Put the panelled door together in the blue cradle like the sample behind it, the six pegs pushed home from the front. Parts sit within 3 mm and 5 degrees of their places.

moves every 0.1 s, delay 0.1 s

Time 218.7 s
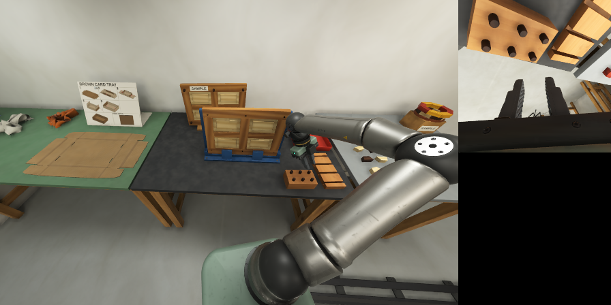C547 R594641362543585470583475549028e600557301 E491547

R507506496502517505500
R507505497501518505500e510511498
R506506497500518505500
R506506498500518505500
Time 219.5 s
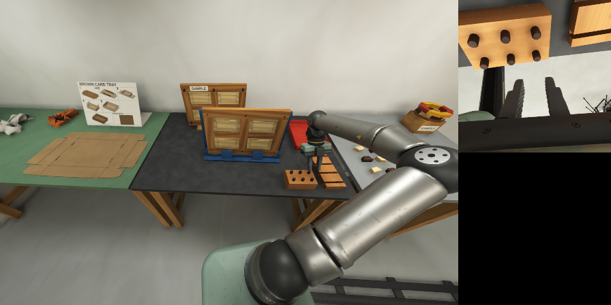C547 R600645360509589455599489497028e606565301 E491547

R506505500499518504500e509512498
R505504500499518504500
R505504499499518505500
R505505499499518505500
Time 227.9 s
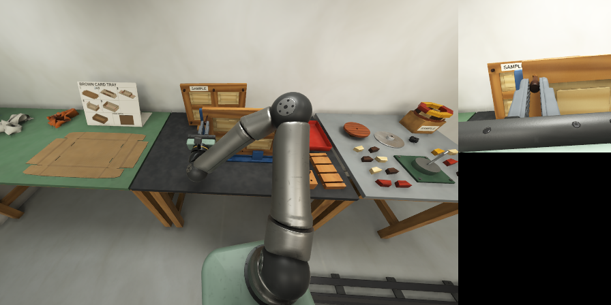C547 R473601393504478597600499495013e539555338 E491547

R500500509
R501500512
R501500508
R500500502
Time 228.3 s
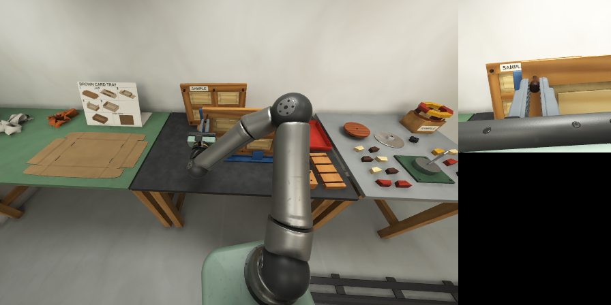C547 R474601397504478597600500495013e540555339 E491547

hold
hold
R501500509
R501500518
R501501519
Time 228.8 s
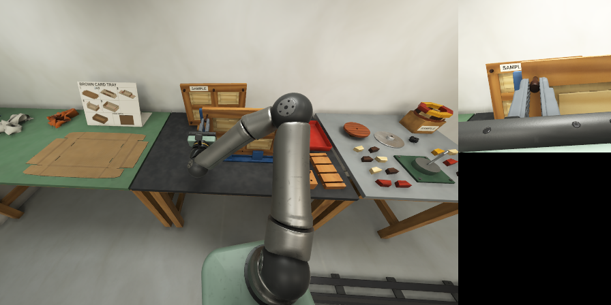C547 R474601400505478597600500495013e540556339 E491547

R501500516
R501500514
R500500511
R500500505
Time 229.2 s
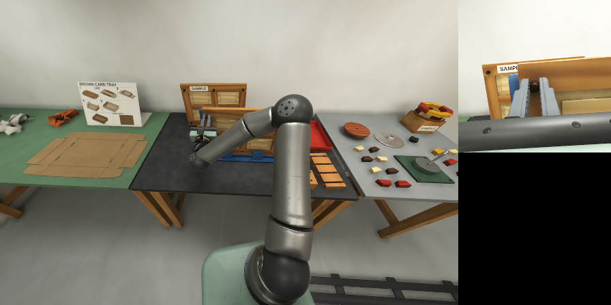C547 R474601406505478597600499495013e541557340 E491547

hold
hold
R500500502500500501511
R500500501
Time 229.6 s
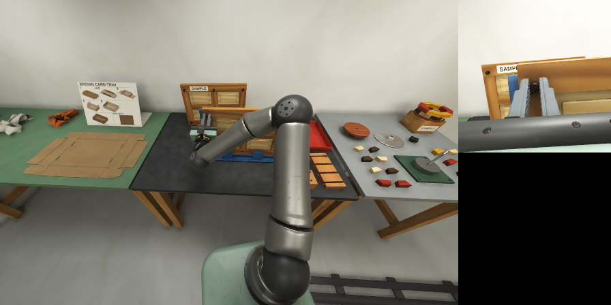C547 R474601407505478597600500495023e541557340 E491547

hold
R500500497
R499501486499500500500
R499501473497500499500
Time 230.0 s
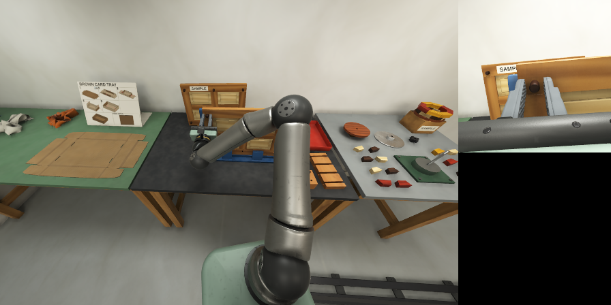C547 R474601404505479598600500495024e541557340 E491547

R501503468492499499500
R505505469486499500500
R507507470483500500500
R508508472482500499505
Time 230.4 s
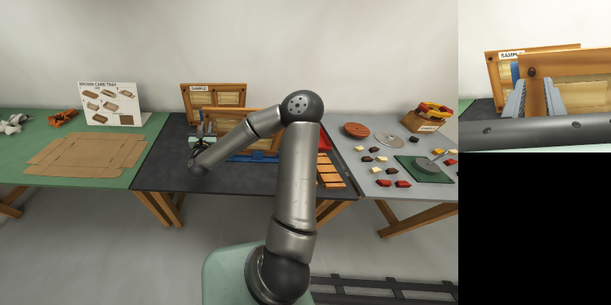C547 R476603390504497600600499496024e545550334 E491547

R513510476482499499500
R519511479482499499500e531490480
R524513483482499499500
R529515487482500500500
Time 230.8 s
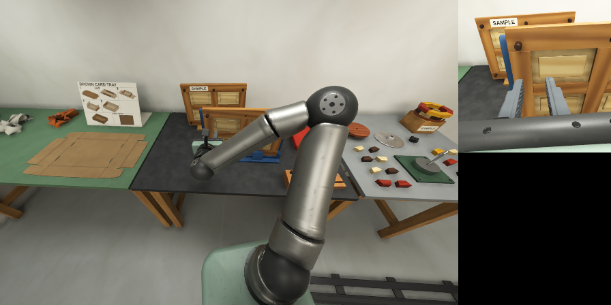C547 R484608380502525597600496498029e559545324 E491547

R534516489482500499500
R538517491482499499500
R541518492483499500500e554515475
R543519494483499500500e553519474
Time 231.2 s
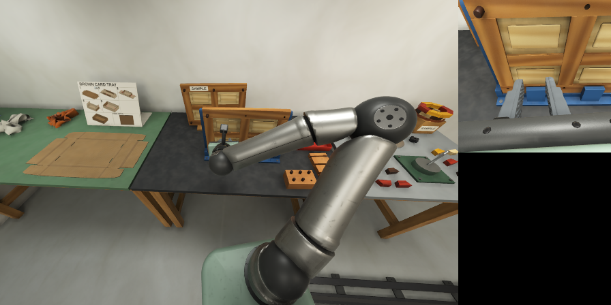C547 R500616376502550587600495501029e580548313 E491547

R546520495482499499500e549520470
R547519495482500499500e544520468
R547519495482500499500e538521468
R547519495482499499500e533520469
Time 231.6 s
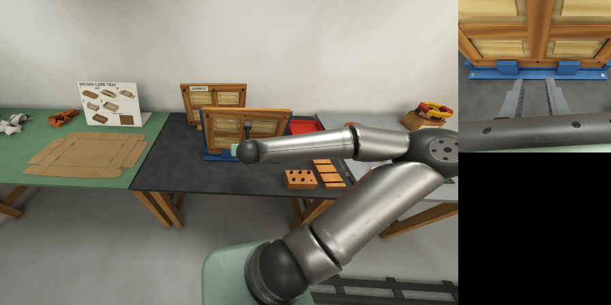C547 R521625374502572570600494503029e600557299 E491547

R547519495482499499500e528519472
R547519495482499499500e522519476
R547519494482499499500e519518480
R547518494482500499500e516517484
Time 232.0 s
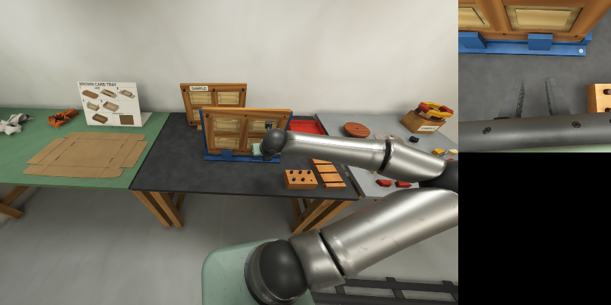C547 R540632372502586550600495506029e609564290 E491547

R547518494482500499500e512516489
R546517494482499499500e510514493
R545516494482499499500e507512498
R542516496482499499500e504510504
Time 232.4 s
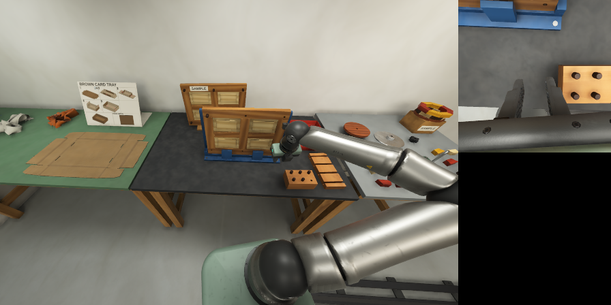C547 R563641369502598521600496508029e616573285 E491547

R538514497483499499500e502509510
R534512498483499498500e500507515
R531510499482499498500e497506520
R528509501482500499500e496507524
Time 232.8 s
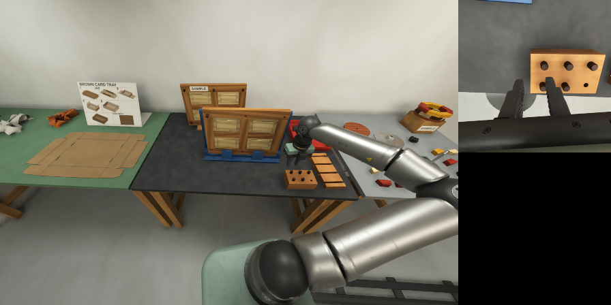C547 R579646368503600494599497511029e616576291 E491547

R524507503482500499500e494507527
R520506504482499498500e492507530
R516504505482499498500e489507532
R513502506483499499500e485502533
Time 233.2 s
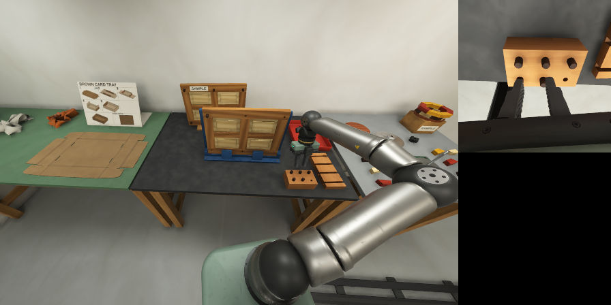C547 R588649369505594466599499512029e613580304 E491547

R509501506485499499500e482496530
R506500505488499499500e482494525
R503500503493500499500e489496514
hold
